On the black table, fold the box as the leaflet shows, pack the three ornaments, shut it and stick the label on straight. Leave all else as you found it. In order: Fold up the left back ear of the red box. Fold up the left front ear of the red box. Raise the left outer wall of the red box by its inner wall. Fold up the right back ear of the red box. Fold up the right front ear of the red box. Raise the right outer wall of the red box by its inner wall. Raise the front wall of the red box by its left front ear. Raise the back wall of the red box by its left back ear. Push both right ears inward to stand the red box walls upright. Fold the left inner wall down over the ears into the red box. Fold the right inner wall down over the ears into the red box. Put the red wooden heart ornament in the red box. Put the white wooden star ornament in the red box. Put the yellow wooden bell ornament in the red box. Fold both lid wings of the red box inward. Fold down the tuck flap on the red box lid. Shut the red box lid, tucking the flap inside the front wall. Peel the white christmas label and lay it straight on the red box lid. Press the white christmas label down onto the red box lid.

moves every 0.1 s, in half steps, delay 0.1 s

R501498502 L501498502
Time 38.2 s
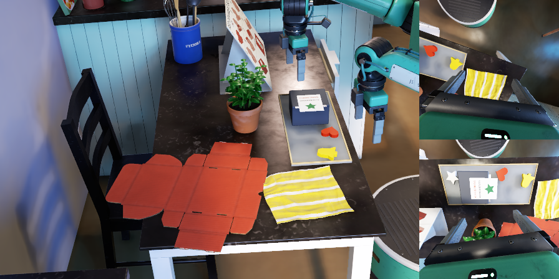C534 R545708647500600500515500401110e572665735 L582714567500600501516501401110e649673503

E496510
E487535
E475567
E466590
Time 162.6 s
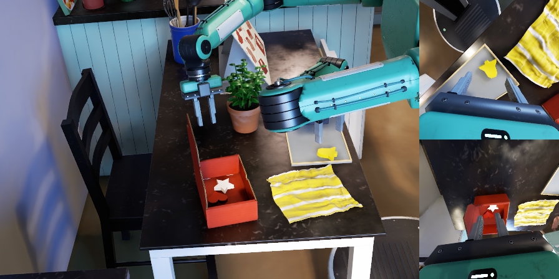C534 R472718599508592462597501523028e531661689 L565743604500600500417500445078e523665525

R430494504467512493500e497536476 L502510498500534502500
R457498498481508495500 L502510498500536502500
L502510500500536500500
L502510500500536500500
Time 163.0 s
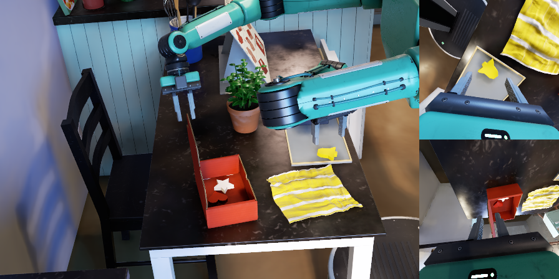C534 R460717601509583445599499516028e531665686 L564746604500600500406500466078e523664526

R504498499 L502510500500536500500
L502510500500536500500
L502510500500534500500
L502510500500534500500e497486507
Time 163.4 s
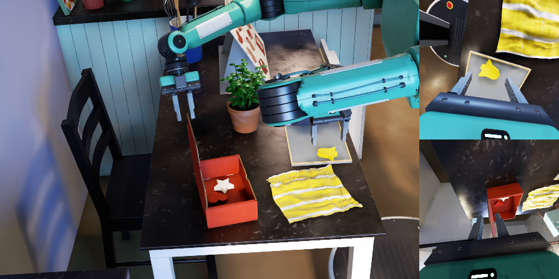C534 R461717601509583445599500516028e531666686 L564748604500600500400500493078e523663527

L502514500500534500500
L502522500500530500500
L502532500500522500500
L502536498500512502500
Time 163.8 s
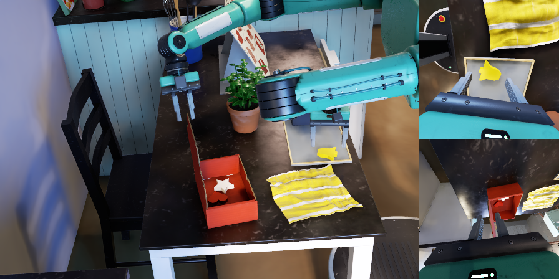C534 R461717601509583445599500516028e531666686 L565753604500600500402500520078e523663530

L502536498
L502522500500500500500
hold
hold
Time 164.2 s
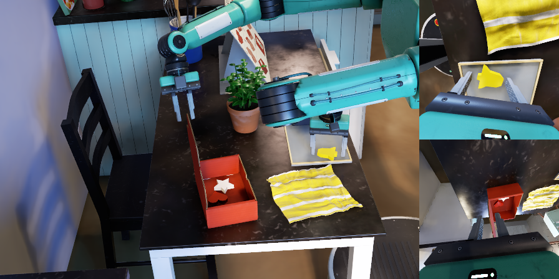C534 R461717601509583445599500516028e531666686 L564759604500600500403500523078e523667531

L502498500500500500460
L502498500500500500460
L502498500500500500460
L502500498500500500460
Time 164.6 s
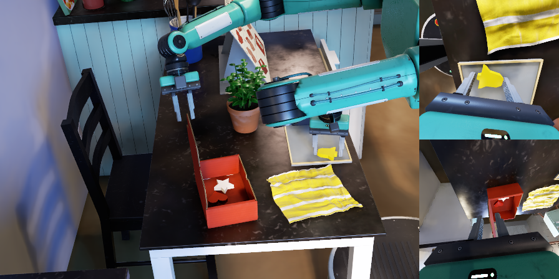C534 R461717601509583445599500516028e531666686 L564759604500600500403500523058e523666531

L502500498500500500490
L502500500500500500490
L502500500500500500490
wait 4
L502454498
L502410498
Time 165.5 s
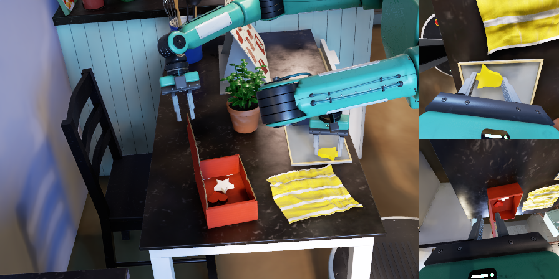C534 R461717601509583445599500516028e531666686 L565758604500600500403500523058e523667531

L498394498
Re499502494 L491400493500498500500e499426476
L464426475500494500500
L437458456500490500500
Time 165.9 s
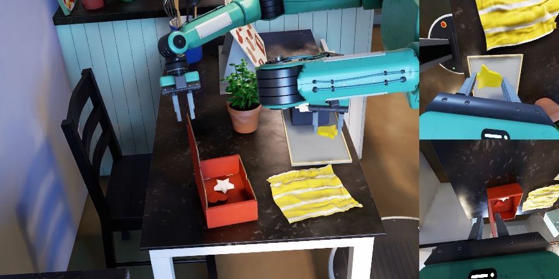C534 R461717602509583445599500516028e531666686 L561735602500600500402500521058e523649523

L421482444500490500500
L417496441498490500500
L415500441498490500500
L415500443500490502500
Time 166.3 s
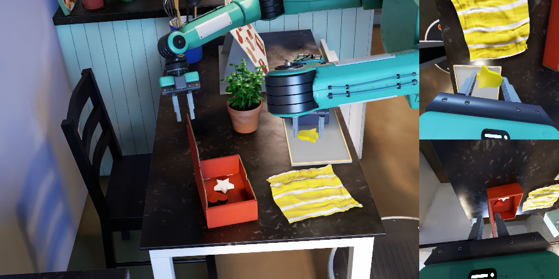C534 R460717601509583445599500516028e531666686 L545733591501600500401501515058e526646508

L415500443500488502500e525492434
L415500443500488500500e524490442
L415500443500490500500
L415502443498490502500
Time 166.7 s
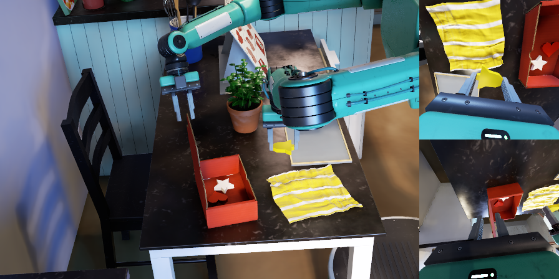C534 R461717601509583445599500516028e531666686 L523734576501600500400501505058e532644490

L415500443498490502500
L415500443500490500500
L415500443500490500500e511502480
L415500443500490502500
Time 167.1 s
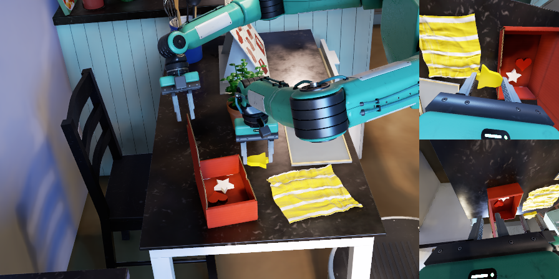C534 R461717601509583445599500516028e531665686 L504734563501600500400501498058e536645483

L416502445500490502500
L422514448498490502500
L444546463
L469576480500498500500e486542518
